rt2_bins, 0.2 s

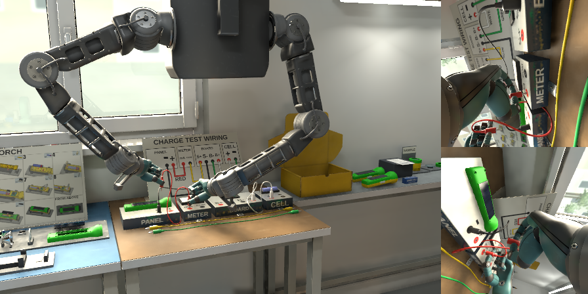R -61 -188 147, -1 85 -53, -100 -1 0, 1, tips 19 34 106, 19 56 108, 7 45 63, -10 43 55. L -60 -110 69, -35 -80 -48, 93 -35 -8, 1, tips 18 -35 106, 20 -56 109, 7 -46 62, -10 -43 56. Base. Camera 1320 -423 543, -93 30 -19, 31 95 -2

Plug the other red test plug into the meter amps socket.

0 128 128 128 128 128 128 255 128 128 128 128 128 128 128 128 128 128 128 128 128 128 126 128 128 128 255 128 128 128 128 128 128 128 128 128 128 128 128 128 128 128
